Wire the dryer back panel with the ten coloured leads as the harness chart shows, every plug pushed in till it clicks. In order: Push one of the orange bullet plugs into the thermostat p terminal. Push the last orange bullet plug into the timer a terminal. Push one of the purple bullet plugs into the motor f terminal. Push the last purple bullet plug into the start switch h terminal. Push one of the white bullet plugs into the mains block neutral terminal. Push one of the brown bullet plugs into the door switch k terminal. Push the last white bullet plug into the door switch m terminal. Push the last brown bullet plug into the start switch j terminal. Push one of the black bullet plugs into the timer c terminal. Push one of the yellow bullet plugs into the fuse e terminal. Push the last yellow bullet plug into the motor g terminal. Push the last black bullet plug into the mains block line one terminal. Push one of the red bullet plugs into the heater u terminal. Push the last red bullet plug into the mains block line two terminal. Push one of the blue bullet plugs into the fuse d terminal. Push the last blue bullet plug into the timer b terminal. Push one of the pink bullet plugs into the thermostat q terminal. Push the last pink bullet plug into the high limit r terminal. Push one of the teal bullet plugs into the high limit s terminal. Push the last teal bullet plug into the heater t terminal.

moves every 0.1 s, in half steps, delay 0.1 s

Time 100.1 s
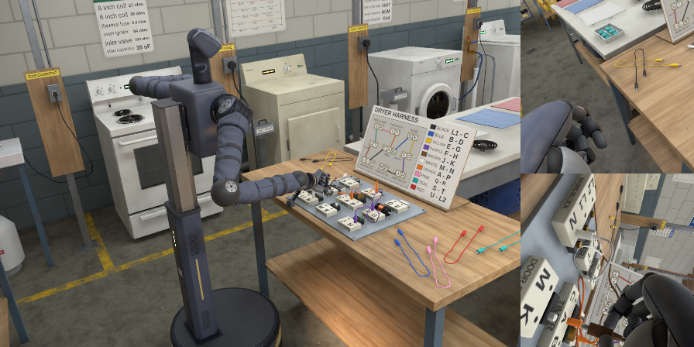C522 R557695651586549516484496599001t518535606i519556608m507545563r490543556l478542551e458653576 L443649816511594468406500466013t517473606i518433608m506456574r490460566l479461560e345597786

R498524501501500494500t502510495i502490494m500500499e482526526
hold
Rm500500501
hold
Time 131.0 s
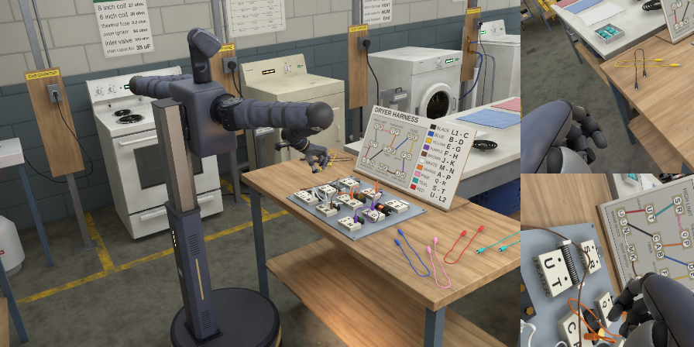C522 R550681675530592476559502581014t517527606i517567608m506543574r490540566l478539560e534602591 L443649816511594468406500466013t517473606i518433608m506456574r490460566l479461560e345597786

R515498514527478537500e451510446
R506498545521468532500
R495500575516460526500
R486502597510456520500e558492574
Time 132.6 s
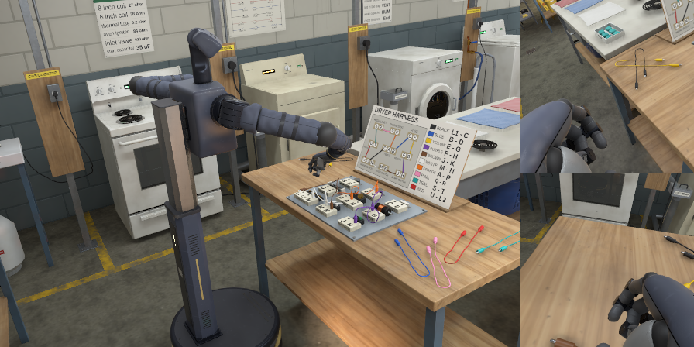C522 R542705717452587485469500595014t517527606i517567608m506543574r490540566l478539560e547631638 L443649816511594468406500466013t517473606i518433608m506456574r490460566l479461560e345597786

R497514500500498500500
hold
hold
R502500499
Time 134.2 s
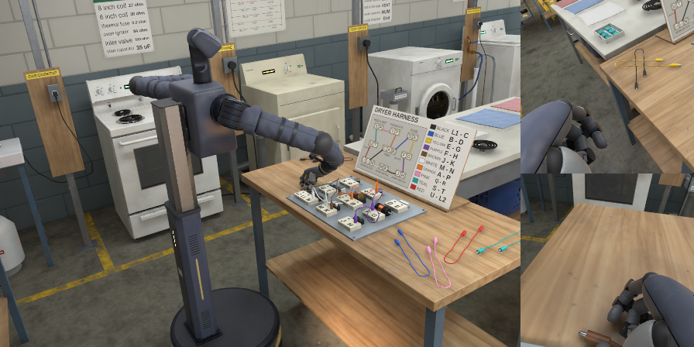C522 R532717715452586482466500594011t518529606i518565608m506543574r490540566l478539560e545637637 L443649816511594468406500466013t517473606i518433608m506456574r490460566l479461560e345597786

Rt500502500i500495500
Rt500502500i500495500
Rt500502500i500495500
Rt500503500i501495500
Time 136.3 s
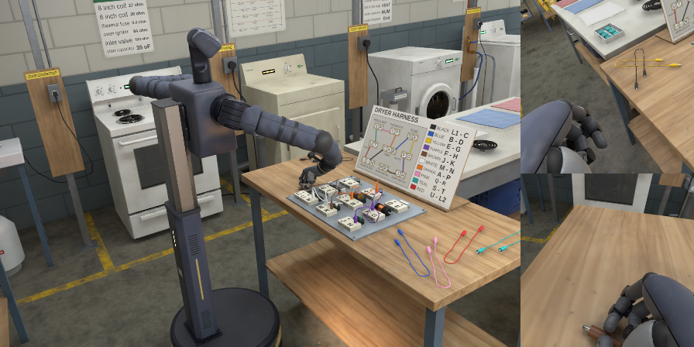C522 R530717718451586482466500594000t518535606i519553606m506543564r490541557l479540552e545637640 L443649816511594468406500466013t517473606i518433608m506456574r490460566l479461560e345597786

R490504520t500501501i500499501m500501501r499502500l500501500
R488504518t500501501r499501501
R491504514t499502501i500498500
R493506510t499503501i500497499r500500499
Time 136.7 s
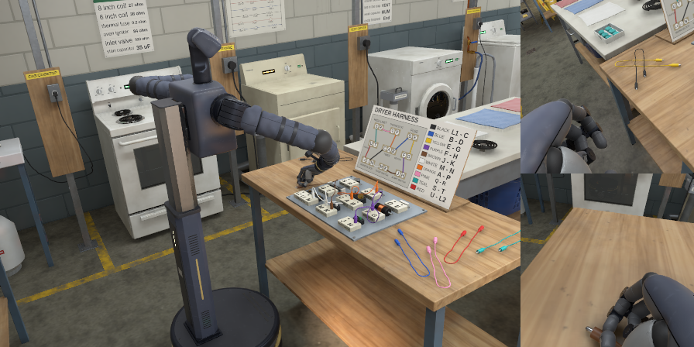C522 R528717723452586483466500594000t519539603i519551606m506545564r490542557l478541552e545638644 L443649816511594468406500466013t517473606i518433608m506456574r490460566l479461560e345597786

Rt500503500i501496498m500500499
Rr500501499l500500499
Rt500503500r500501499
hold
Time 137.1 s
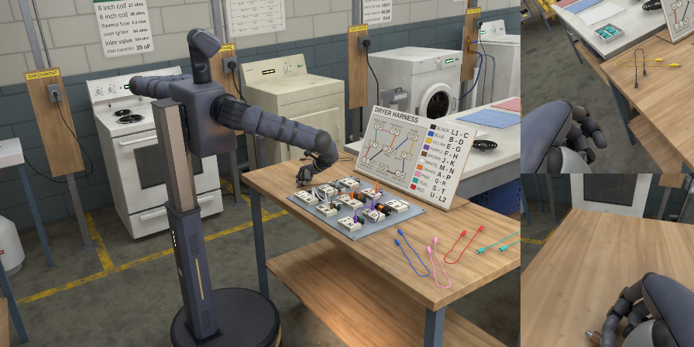C522 R527717724452586483466500594000t519540603i520551606m506545564r490543557l478542551e545638644 L443649816511594468406500466013t517473606i518433608m506456574r490460566l479461560e345597786

R500500500
Rm500501499
Ri500495498
hold
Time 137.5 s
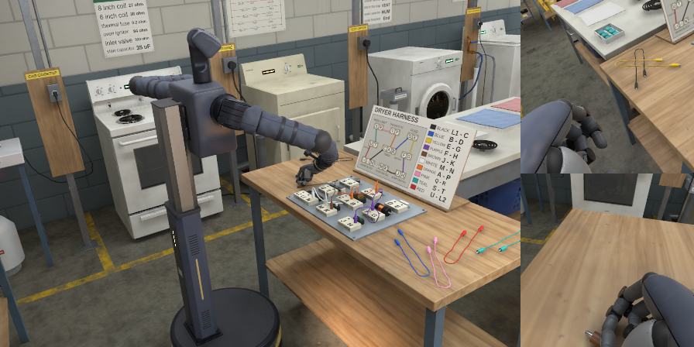C522 R527717724452586482466500594000t519540604i520551607m506545563r490543556l478541551e545638645 L443649816511594468406500466013t517473606i518433608m506456574r490460566l479461560e345597786

hold
Rt500501500i501497499m500500499r500501499l500501499
R499504498t499499500i500499499r500500499
R498508497t499495502i499506501m500500502r500498502l501500501
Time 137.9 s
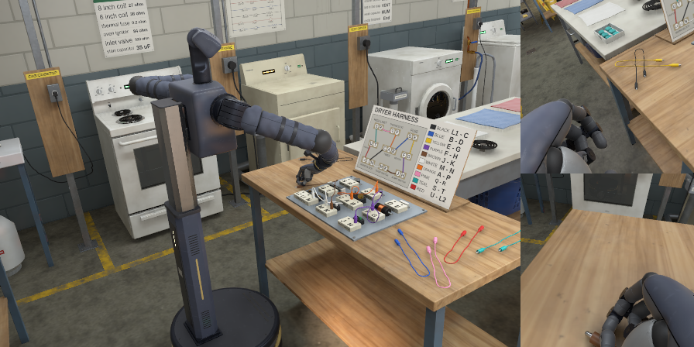C522 R527717724452586483466500594000t519539604i520550607m506545562r490544556l478542550e545638645 L443649816511594468406500466013t517473606i518433608m506456574r490460566l479461560e345597786

R495508496t499489502i498514501m500498508r500496505l501498504
R496502495t499489501i498516501m500498511r500499507l501496507
R500492497t499488503r500499505l501498507
R512480503t498491503m500500505
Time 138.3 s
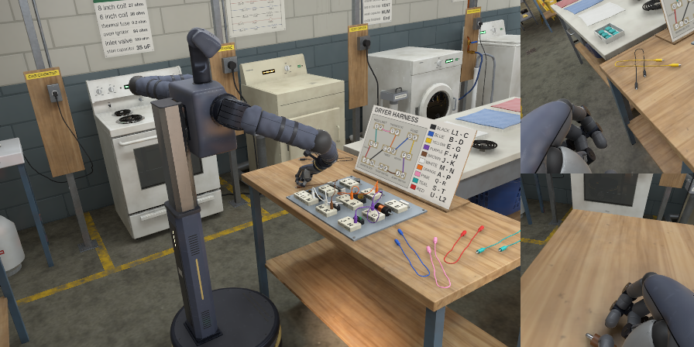C522 R527717723452586482466500594009t518530604i518565608m506543571r490541561l478539556e545638644 L443649816511594468406500466013t517473606i518433608m506456574r490460566l479461560e345597786

R523472508t499496502r500500502
R530476511t499500500r500500502l500500501
R534482513t500502500r500500502l500500501
R531480512i500499500r500500502
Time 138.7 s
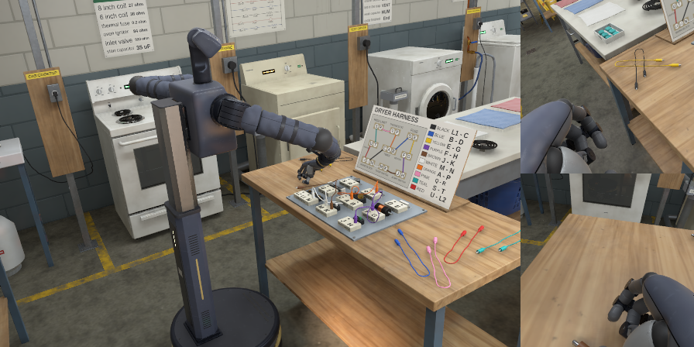C522 R532712725452586482466500594015t517525607i517568608m506543574r490540564l479539559e546636646 L443649816511594468406500466013t517473606i518433608m506456574r490460566l479461560e345597786

R523480508
R512488503r500500501
hold
hold
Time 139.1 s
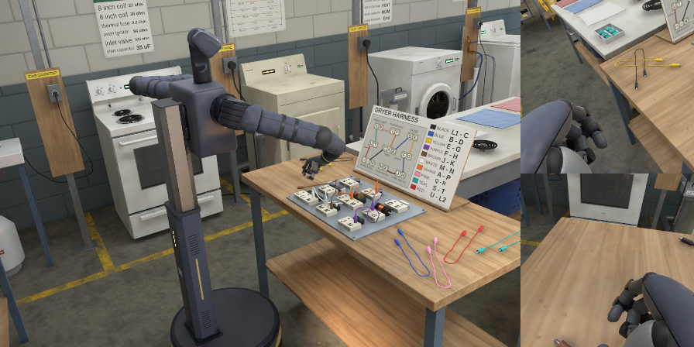C522 R536709727451586482466500594014t517526607i517567608m506543574r490540566l479539560e546635647 L443649816511594468406500466013t517473606i518433608m506456574r490460566l479461560e345597786

R500476500e508480494
R500446500e514462485
R505412496502504496500e519444469
R507394490501508492500e518432450
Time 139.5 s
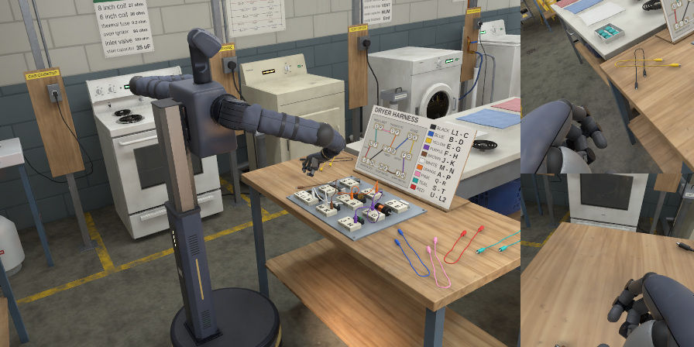C522 R536701727452586483466500594014t517526607i517567608m506543574r490540566l479539560e549627644 L443649816511594468406500466013t517473606i518433608m506456574r490460566l479461560e345597786

R518408480504518482500e512432432
R523442474507528475500e504442423
R523502471506530474500e496466434
R517558476506528474500e494494457
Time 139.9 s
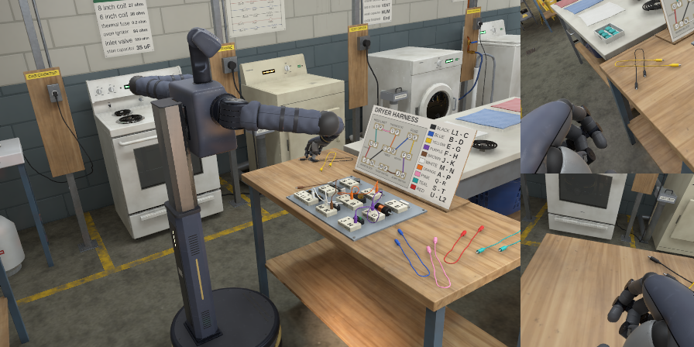C522 R541685723464593493482500598014t517526607i517567608m506543574r490540566l479539560e550615629 L443648816511594468406500466013t517473606i518433608m506456574r490460566l479461560e346597786

R502590486502518482500
R492594496501508492500
R489580498500504497500
R492558499500502497500
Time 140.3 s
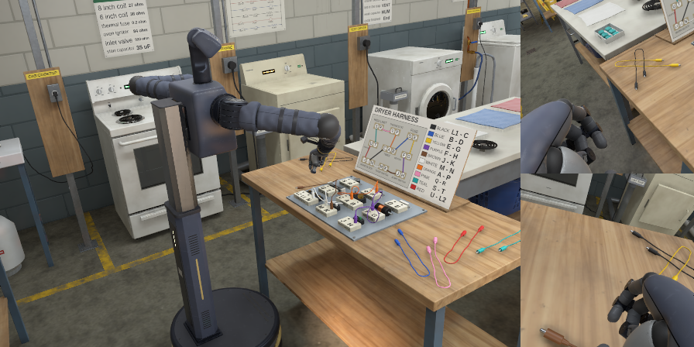C522 R541704720473596498493500600014t517526607i517567608m506543574r490540566l479539560e549622628 L443649816511594468406500466013t517473606i518433608m506456574r490460566l479461560e345597786

R494532499
hold
hold
hold
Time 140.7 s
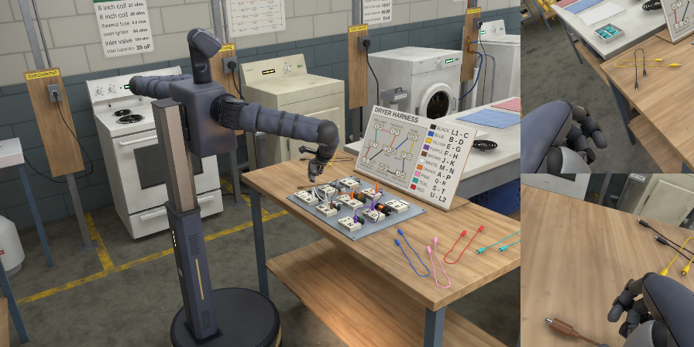C522 R540709720475597499494500600014t517526607i517567608m506543574r490540566l479539560e548624629 L443649816511594468406500466013t517473606i518433608m506456574r490460566l479461560e345597786

hold
R490506500499500506500
R480512500499502513500
R471518501500502520500e495524506
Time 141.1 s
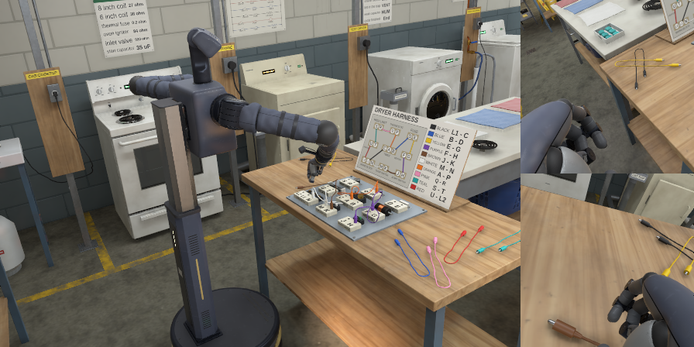C522 R538711720470595498494500600014t517526607i517567608m506543574r490540566l479539560e548626629 L443649816511594468406500466013t517473606i518433608m506456574r490460566l479461560e345597786

R464524501499500523500
R465534503498500518500
R470538502499500513500
R480530500500500507500
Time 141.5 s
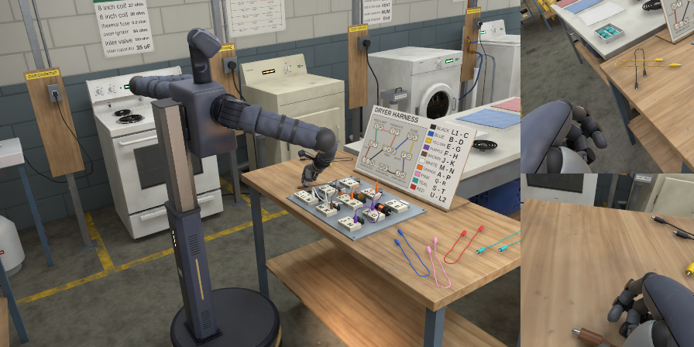C522 R531716721458591498494500600014t517526607i517567608m506543574r490540566l479539560e546632631 L443649816511594468406500466013t517473606i518433608m506456574r490460566l479461560e345597786

R492518499
hold
hold
hold
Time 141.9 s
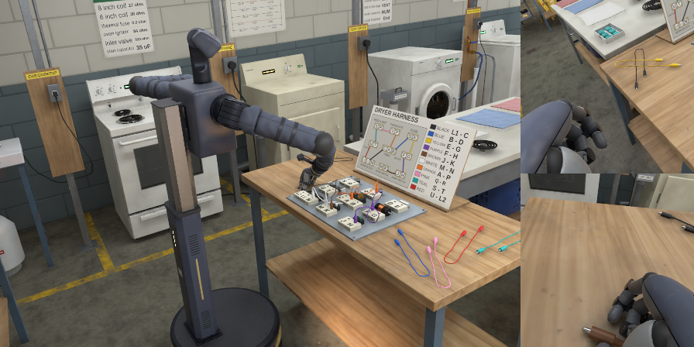C522 R529719721456590498494500600013t517527607i517567608m506543574r490540566l479539560e545635631 L443649816511594468406500466013t517473606i518433608m506456574r490460566l479461560e345597786

Rt500503500i501495500
Rt500504500
Ri501495500
Rt500503500i501495500
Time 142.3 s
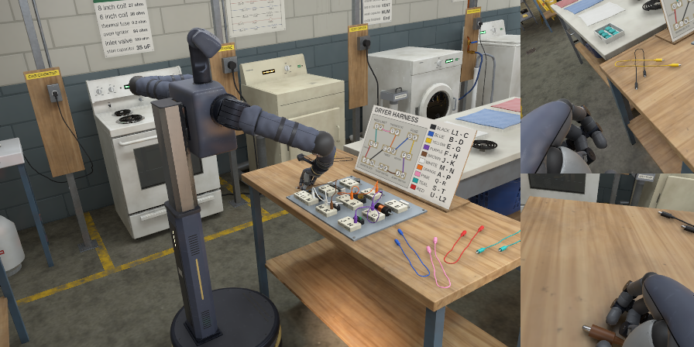C522 R529719721457590498494500600007t518530607i518562608m506543574r490540566l479539560e545635631 L443649816511594468406500466013t517473606i518433608m506456574r490460566l479461560e345597786

Ri500495500
Rt500502500i500495500
Rt499503500i500495500
Rt499499500i500499500
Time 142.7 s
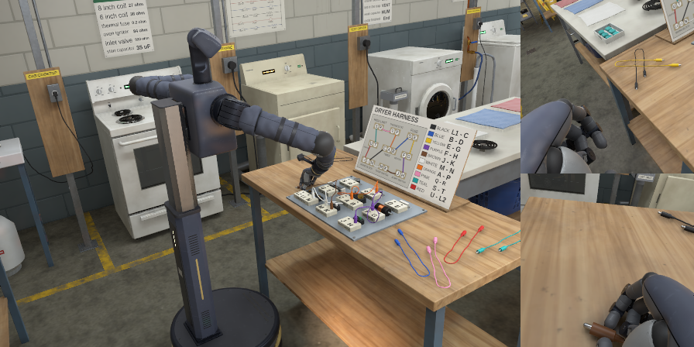C522 R529719721456590498495500600003t518533607i518557609m507543574r490540566l479539560e545635631 L443649816511594468406500466013t517473606i518433608m506456574r490460566l479461560e345597786

Rt500502498i501497498m500500499r500500499l500500499
Rt500506497i501494496m500500497r500500497l500500497
Rt501509496i501493495l501500497
Rt501504498i501496497m500500497r500500497
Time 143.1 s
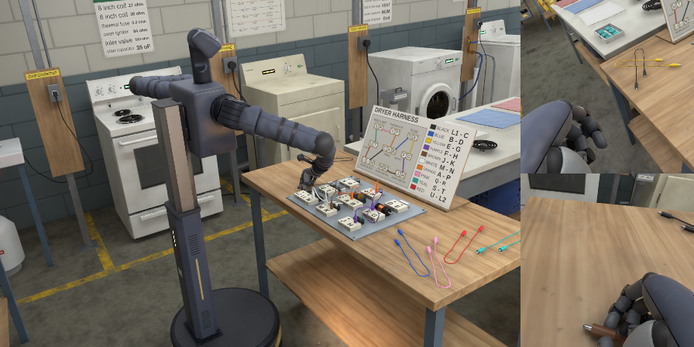C522 R529720721456590498495500600001t518534606i519556607m507543572r490540563l479539557e545636631 L443649816511594468406500466013t517473606i518433608m506456574r490460566l479461560e345597786

Rt501503499i501496499m500500497r500500497l501501498
R500500500m500500497l500500498
Rm500500497r500500497l500500498
Rt500504498i501495497m500500497l500500498
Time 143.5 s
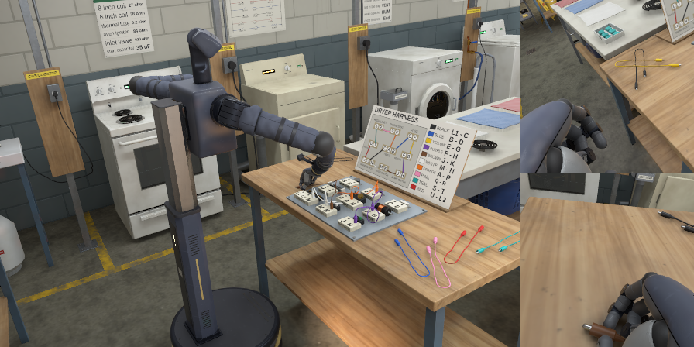C522 R529719721456590498495500600001t518534606i519556608m507544568r490540560l479539555e545636631 L443649816511594468406500466013t517473606i518433608m506456574r490460566l479461560e345597786

Rt500507496i501492495m500500497r500501498e493516493
Rt501510495i502490494r500501498l500501498e484530484
Rm500501498e477540482
Rt501510495i501489494m500501498r500501498e473544483
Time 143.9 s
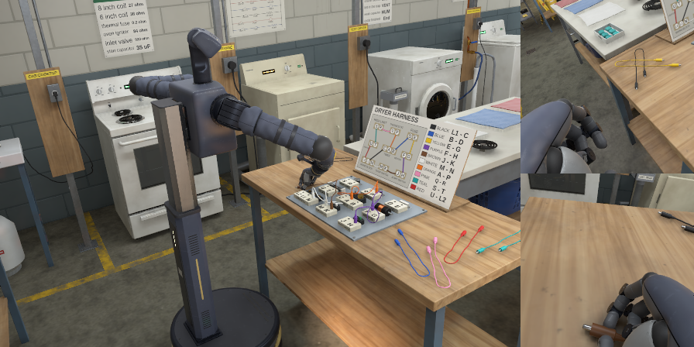C522 R529719721456590498494500600000t518534606i521556608m507544565r490541558l479540553e543639630 L443649816511594468406500466013t517473606i518433608m506456574r490460566l479461560e345597786

Rl500501499e472546485
Rm500501499l500501499e472544488
Rt502512493i497488493r499501499l500501499e469544491
Rt503514492i498486492e466546495
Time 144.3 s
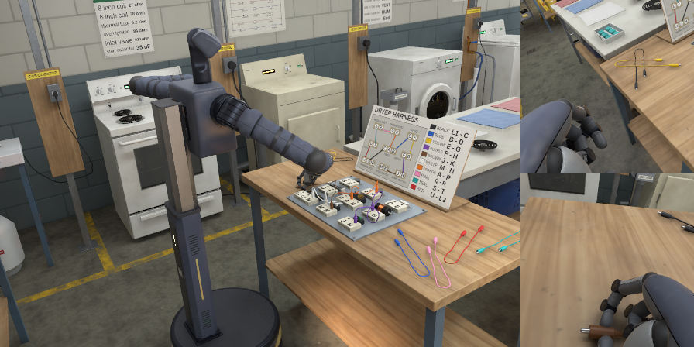C522 R529719721456590498495500600001t517534606i523555608m507545563r490542557l478542551e536651626 L443649816511594468406500466013t517473606i518433608m506456574r490460566l479461560e345597786

Rt503512493i498488493m500500499r499501499e464546499
Rt504514492i501487492e461546501
Rt503516491i503485491e459546505
Rt502512494i502489494r500501499l500500499e459546508
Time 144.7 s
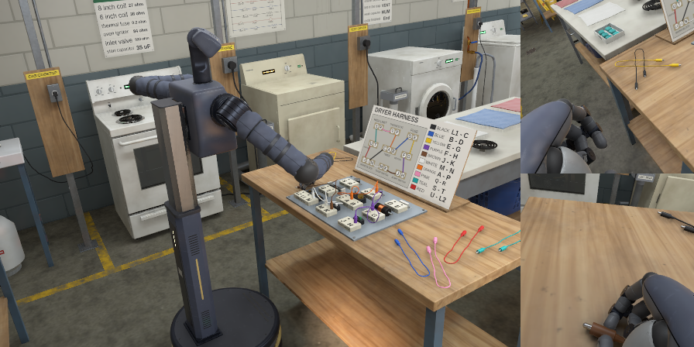C522 R529719721456590498495500600001t519534606i519555608m507545562r489543556l478542551e527661625 L443649816511594468406500466013t517473606i518433608m506456574r490460566l479461560e345597786

Rt502513493i503488493e457544512
Rt502515492i502486491e456544517
Rt502517490i502483488l501500500e454542521
Rt502519489i504482488e452540525
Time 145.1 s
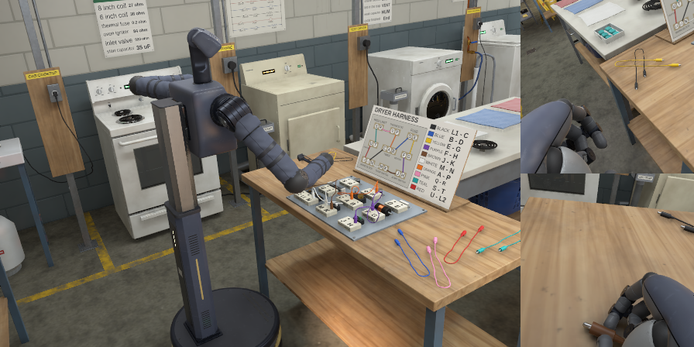C522 R529719721456590498495500600001t519534606i519555608m507545562r490543555l478542550e517670629 L443649816511594468406500466013t517473606i518433608m506456574r490460566l479461560e345597786

Rt503522486i505480485e451536531
R500484500499500498500e467524519
R499460498499500496500
R507432483501500487500t502519488i504482487
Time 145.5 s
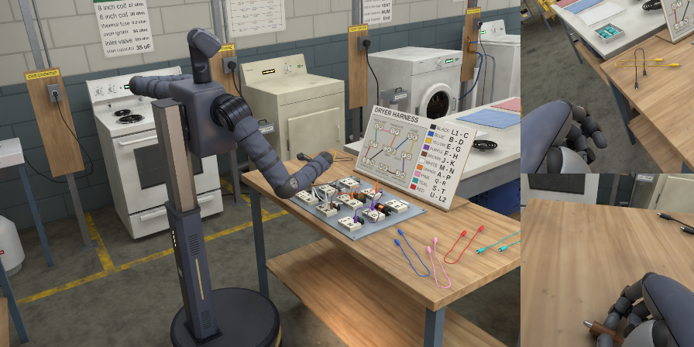C522 R529715721458591498495500600000t519535606i519555608m507545562r490543555l478542550e510675632 L443649816511594468406500466013t517473606i518433608m506456574r490460566l479461560e345597786

R517414458501500477500t501517490i504483489
R523410439503502470500t501519489i504482487
R525416428502502469500t502521487i505480485
R527422424501500467500t502521486
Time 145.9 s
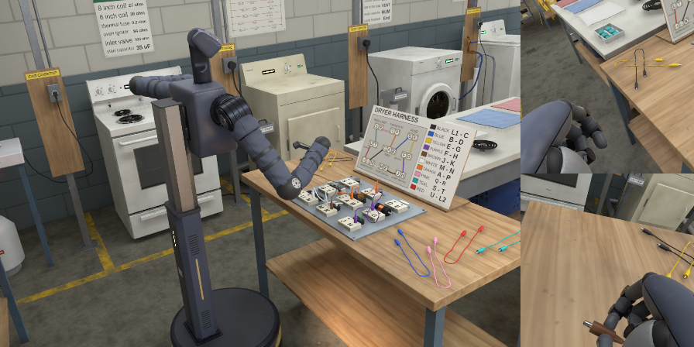C522 R535697709478597500496499600000t519535606i519555608m507545562r490543555l478542550e513670617 L443649816511594468406500466013t517473606i518433608m506456574r490460566l479461560e346597786

R528424423501500467500
R532434418501502464500e492458417
R534448411502502462500e477454410
R536464403502502459500e462446399
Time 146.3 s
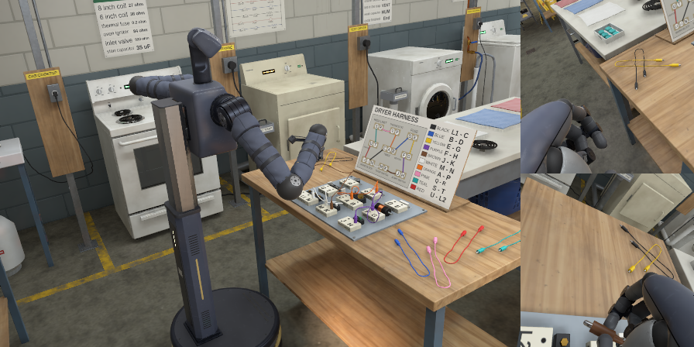C522 R542684693502600501497499600000t519535606i519555608m507545562r490543555l478542550e513663604 L443649816511594468406500466013t517473606i518433608m506456574r490460566l479461560e345597786

R540480398501502457500e445440397
R540492398500502456500e421454411
R540498398502502454500e399474432
R540500398502504454500e388488447
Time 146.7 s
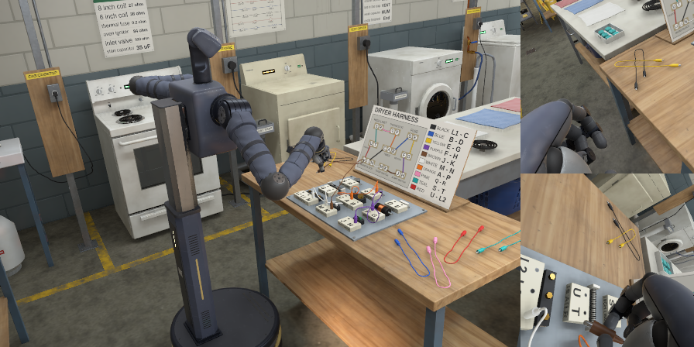C522 R553679668538592504498497600000t519535606i519555608m507545562r490543555l478542550e495650579 L443648816511594468406500466013t517473606i518433608m506456574r490460566l479461560e345597786

R541502396500504456500e385498467
R543508395499504454500
R543518395499504454500
R541532399500504456500
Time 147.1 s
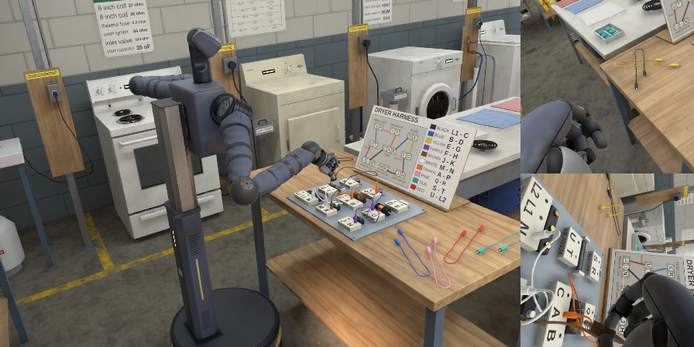C522 R563680646567574503499497600000t519535606i519555608m507545562r490543555l478542550e471650573 L443649816511594468406500466013t517473606i518433608m506456574r490460566l479461560e345597786

R540542402500504456500
R532558418501504460500t502521487e444520518
R522574442498504467500t501516490i504483488
R513574471498504477500
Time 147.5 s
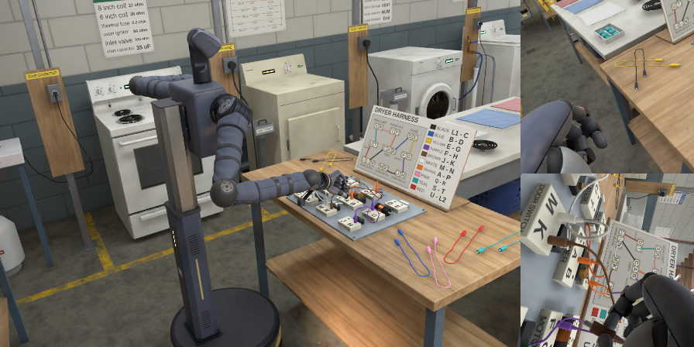C522 R571691628586552501501496600000t519535606i519555608m507545562r490543555l478542550e458654578 L443649816511594468406500466013t517473606i518433608m506456574r490460566l479461560e345597786

R504560492498502484500t501514492i503485490
R498538501t501512494i503487492
Rt500509495i502490493
hold
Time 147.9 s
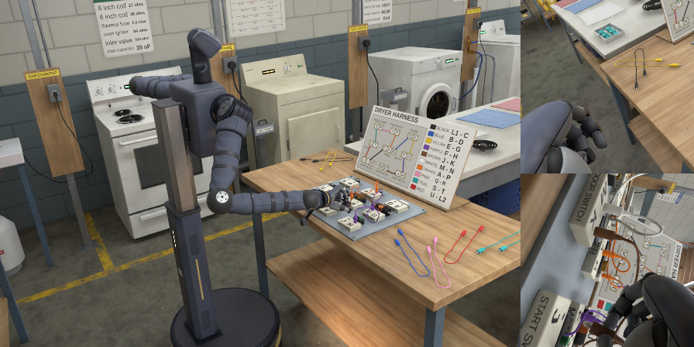C522 R571700627589546500502496600001t519535606i519555608m507545562r490543555l478542550e454663586 L443649816511594468406500466013t517473606i518433608m506456574r490460566l479461560e345597786

R500500500
hold
hold
R501506502497500500500
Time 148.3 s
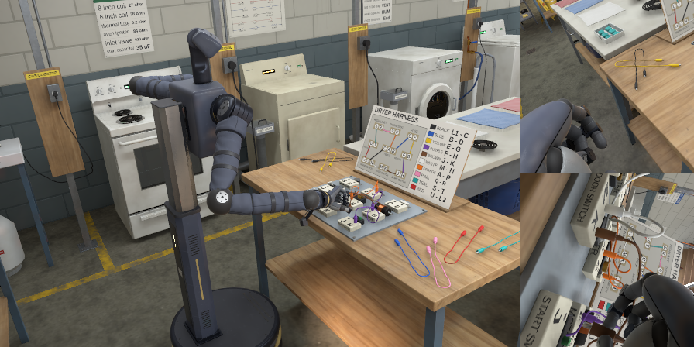C522 R571700627589546500502496600001t519534606i519555608m507545562r490543555l478542550e454662585 L443649816511594468406500466013t517473606i518433608m506456574r490460566l479461560e345597786

R501514502t501511495i502488493
R501518502
R500516500500498500500
R500510500
